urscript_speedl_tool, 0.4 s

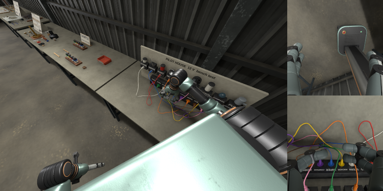R 181 584 402, -1 100 10, -86 -6 51, 26, tips 0 -22 130, 12 21 130, -12 21 130. L -302 667 -19, 1 100 0, 93 -1 36, 126, tips 0 75 145, 12 -74 147, -12 -74 147. Base. Head -26 53. Camera 799, 0 80 60, 100 0 0

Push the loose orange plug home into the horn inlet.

halt
